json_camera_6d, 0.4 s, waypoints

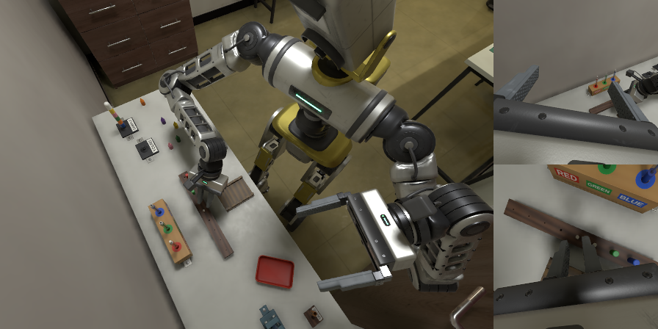R -137 121 771, -22 77 60, -92 -36 13, 21. L 106 126 376, -94 30 17, -11 -73 68, 110. Base. Camera 1634, 3 -43 -90
{"right": {"position": [-0.137, 0.121, 0.771], "rotation": [-0.313, 0.529, -0.789, -0.924, -0.360, 0.126], "gripper": 0.021}, "left": {"position": [0.106, 0.126, 0.376], "rotation": [-0.324, -0.619, -0.716, -0.107, -0.728, 0.677], "gripper": 0.110}, "base": [0.000, 0.000, 0.000]}

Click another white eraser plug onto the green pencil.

{"right": {"position": [-0.136, 0.118, 0.779], "rotation": [-0.335, 0.466, -0.819, -0.911, -0.383, 0.154], "gripper": 0.021}, "left": {"position": [0.106, 0.127, 0.376], "rotation": [-0.324, -0.618, -0.716, -0.108, -0.728, 0.677], "gripper": 0.110}, "base": [0.000, 0.000, 0.000]}
